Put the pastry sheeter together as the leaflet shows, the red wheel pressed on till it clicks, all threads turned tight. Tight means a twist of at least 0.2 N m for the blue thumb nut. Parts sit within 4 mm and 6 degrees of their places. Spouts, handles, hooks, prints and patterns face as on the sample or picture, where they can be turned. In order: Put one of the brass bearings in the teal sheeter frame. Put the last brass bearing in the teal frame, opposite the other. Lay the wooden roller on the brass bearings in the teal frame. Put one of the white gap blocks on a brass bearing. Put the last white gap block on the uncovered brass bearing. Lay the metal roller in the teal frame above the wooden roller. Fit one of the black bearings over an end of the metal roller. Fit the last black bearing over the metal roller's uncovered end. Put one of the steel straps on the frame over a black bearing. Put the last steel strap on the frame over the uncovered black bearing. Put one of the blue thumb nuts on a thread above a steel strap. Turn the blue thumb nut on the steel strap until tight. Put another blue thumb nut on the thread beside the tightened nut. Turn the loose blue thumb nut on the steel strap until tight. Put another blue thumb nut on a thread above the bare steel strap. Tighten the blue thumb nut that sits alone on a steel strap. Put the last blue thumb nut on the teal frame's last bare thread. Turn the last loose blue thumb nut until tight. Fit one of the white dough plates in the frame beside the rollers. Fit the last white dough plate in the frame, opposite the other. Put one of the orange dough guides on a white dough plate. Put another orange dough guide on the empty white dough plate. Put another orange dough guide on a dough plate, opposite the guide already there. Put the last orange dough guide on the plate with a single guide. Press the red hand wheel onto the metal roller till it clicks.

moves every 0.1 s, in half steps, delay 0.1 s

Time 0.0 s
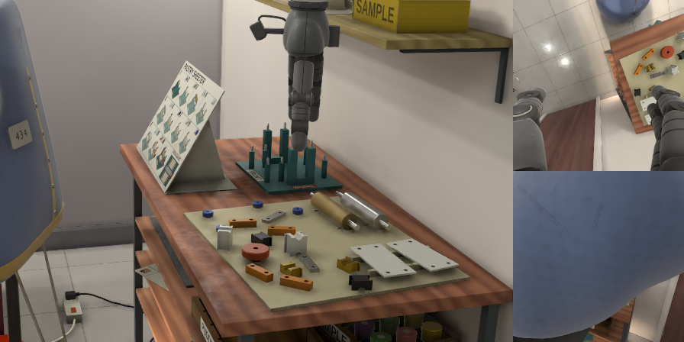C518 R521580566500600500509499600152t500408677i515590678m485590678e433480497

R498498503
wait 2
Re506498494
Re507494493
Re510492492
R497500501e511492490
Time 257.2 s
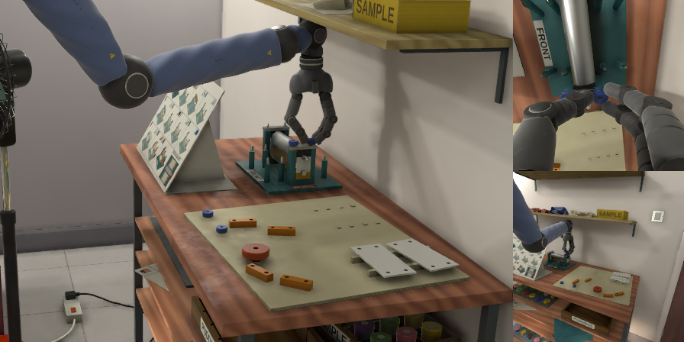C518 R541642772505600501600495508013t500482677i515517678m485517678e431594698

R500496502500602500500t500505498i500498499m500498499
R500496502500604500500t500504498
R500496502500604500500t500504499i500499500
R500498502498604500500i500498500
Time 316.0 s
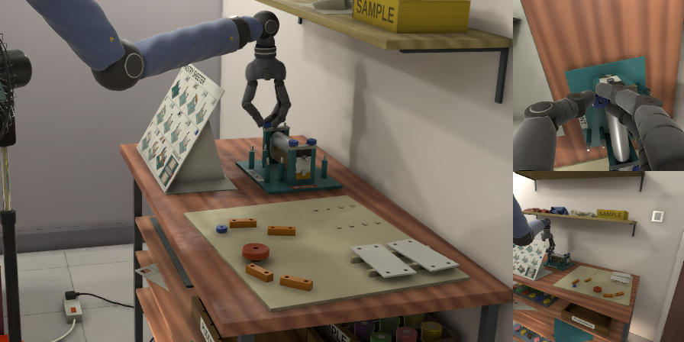C518 R513643814505600501599495509007t500484676i515505676m485521678e423589718

R502494500500552500500
R502494500500564500500
R502494498500564500500
R502494498500556500500i500489495m500474489
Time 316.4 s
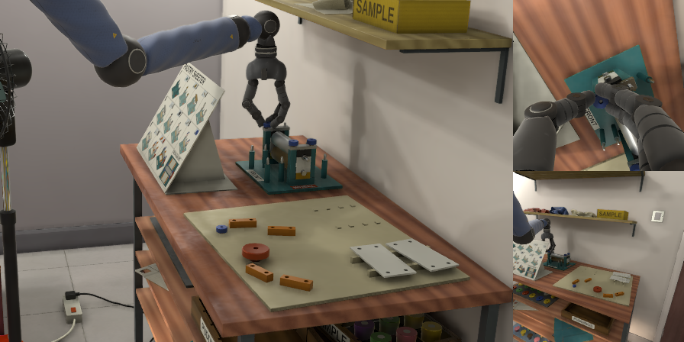C518 R514643815505600499598495479006t500484676i515504675m485521678e425586720

R500494498500544500500
R500494498500526498500
hold
hold
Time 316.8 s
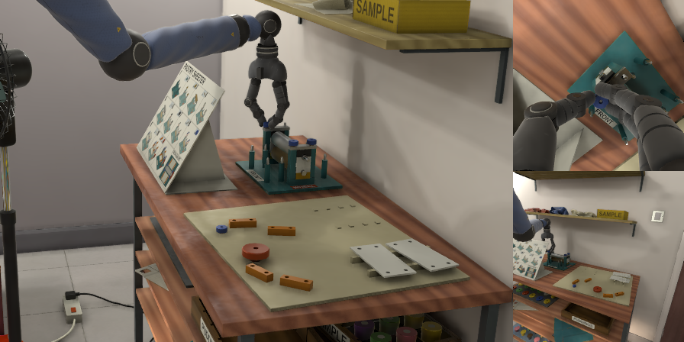C518 R514643815504600498587495450006t500484676i515504676m485521678e427584723

R500494496500530500500
R502494496500558500500
R500494498500560500500
R500494498500548500500i500491496
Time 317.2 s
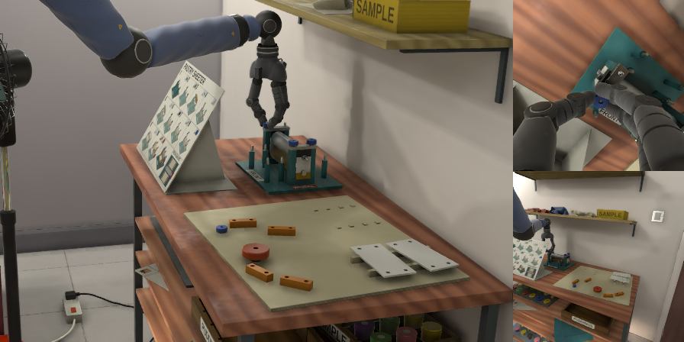C518 R515643815504600497575495434006t500484676i515503676m485522678e428582724

R498494496500528500500
R498494496
hold
hold
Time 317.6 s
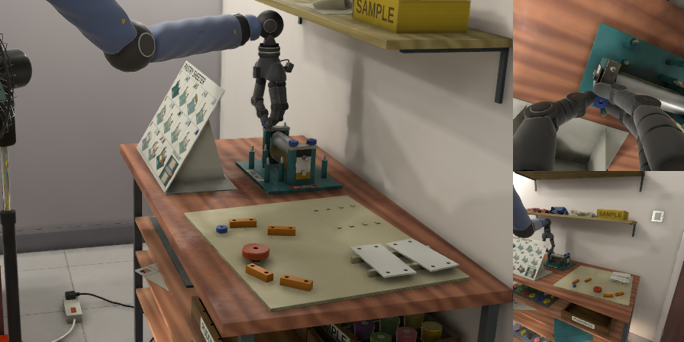C518 R515643815503600496558495419006t500484676i515503675m485522678e429579727

Rt500514494i500496498m500486495
Rt500501500i500499500m500499500
Rt500499500i500502500m500501500
Rt500498500i500503500m500502500
Rt500497499i500505500m500503500
Rt500494499i500514501m500507499
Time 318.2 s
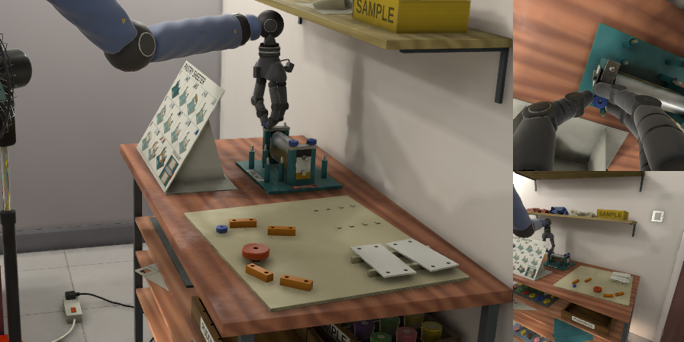C518 R515643815503600496558495419010t500481677i515503675m485524678e429579727

Rt500493500i500523502m500505500
Rt500496501i500525503m500501500
Ri500521503m500497501
Ri500504501m500495500
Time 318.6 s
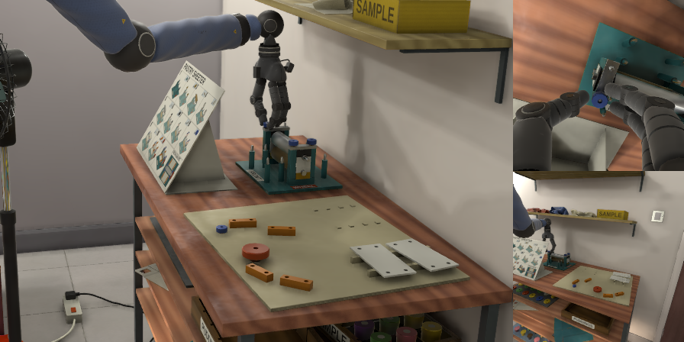C518 R515643814503600496558495418029t500474676i515522677m485529678e429579726

Ri500497500
Ri500494500m500498500
Ri500496500
hold
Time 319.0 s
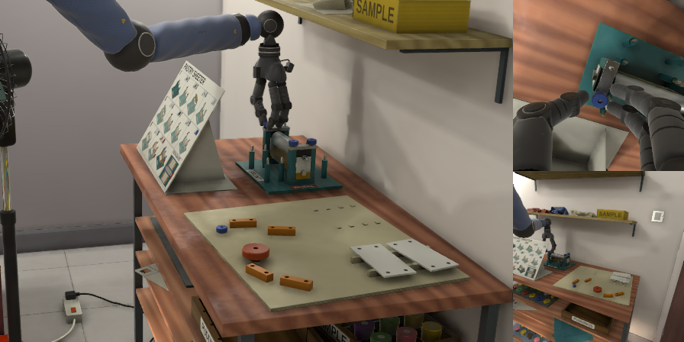C518 R515643814503600496558495419029t500474677i515526678m485524678e429579727

hold
R492488495500484500500t500501500
R490480495500464500500t500504499i500498500m500497499
R493484493500436500500t500501500i500499500m500499500
